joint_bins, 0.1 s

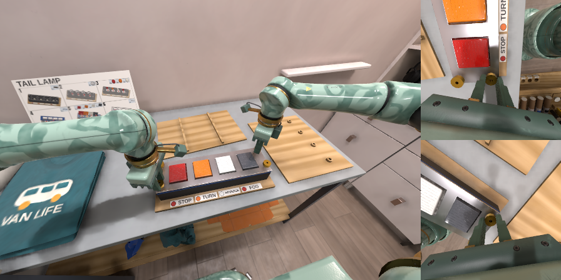R joints 109 58 -103 112 -120 99 -22, 479 -278 877, 0 0 -100, 71 -70 0, 23. L joints 103 28 -94 117 121 -105 13, 426 81 880, 0 1 -100, -95 32 0, 23. Torso joints 233. Base. Head -14 46. Camera 191 -20 1268, 68 -17 -72, -25 -97 0

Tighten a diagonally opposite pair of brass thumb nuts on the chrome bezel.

126 128 130 128 126 129 169 33 122 129 135 128 128 121 89 33 128 128 128 128 128 128
